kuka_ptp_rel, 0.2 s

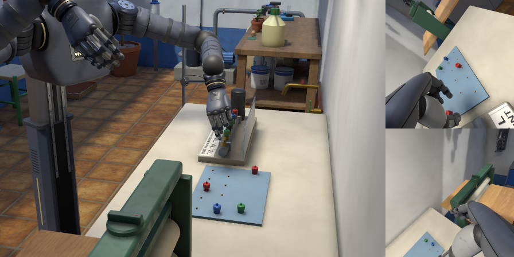R joints 69 62 -31 124 -115 91 -74, 528 -252 449, 43 61 -67, 76 -65 -11, 96, tips 15 -12 123, 21 106 124, 4 106 125, -13 107 122, -28 104 102. L joints 63 49 -75 104 62 -49 -10, 565 146 121, 25 12 -96, -47 88 -1, 20, tips 15 -23 125, 15 -71 126, 7 -44 74, -10 -40 66, -21 -39 60. Torso joints 785. Base. Camera 1359 -1049 696, -56 74 -36, 80 61 1

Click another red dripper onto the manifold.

R: PTP_REL {A1 -0.11, A2 0.01, A3 -0.03, A4 -0.21, A5 -0.04, A6 -0.17, A7 -0.16}
L: PTP_REL {A1 0.97, A2 -7.85, A3 -0.91, A4 -6.94, A5 1.72, A6 0.08, A7 -5.33}
L: GRIP(19.1)
